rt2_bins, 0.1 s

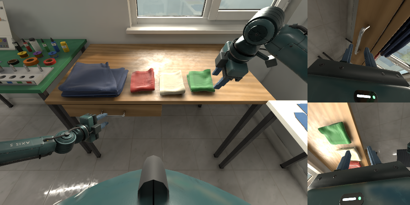R 510 -232 939, 35 6 -94, -93 10 -34, 50. L 505 238 706, 82 -34 -47, 49 0 87, 34. Base. Head 0 46. Camera 110 0 1229, 70 0 -72, 0 -100 0

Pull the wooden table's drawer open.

0 128 128 128 128 128 128 139 133 126 125 127 128 128 175 128 128 128 128 128
